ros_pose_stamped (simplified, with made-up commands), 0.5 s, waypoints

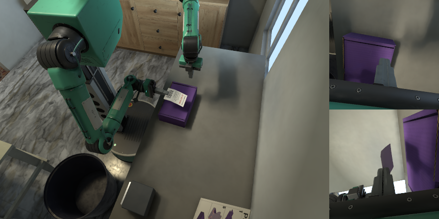R 399 -86 976, 99 -13 -6, -6 2 -100, 0. L 512 36 1000, 4 0 -100, 99 -13 4, 0. Base. Camera 595 -663 1812, -19 49 -85, 97 22 -9
right_pose: {position: {x: 0.3988, y: -0.0863, z: 0.9763}, orientation: {x: -0.478, y: 0.551, z: -0.514, w: 0.452}}
right_gripper: {position: 0.0001}
left_pose: {position: {x: 0.5118, y: 0.0364, z: 1.0000}, orientation: {x: 0.751, y: 0.660, z: 0.013, w: 0.015}}
left_gripper: {position: 0.0000}
base: {forward: 0.0000, left: 0.0000, turn_left: 0.000}

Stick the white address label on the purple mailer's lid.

right_pose: {position: {x: 0.3988, y: -0.0862, z: 0.9291}, orientation: {x: -0.495, y: 0.571, z: -0.492, w: 0.433}}
left_pose: {position: {x: 0.5031, y: -0.0505, z: 0.9881}, orientation: {x: 0.751, y: 0.660, z: 0.013, w: 0.014}}
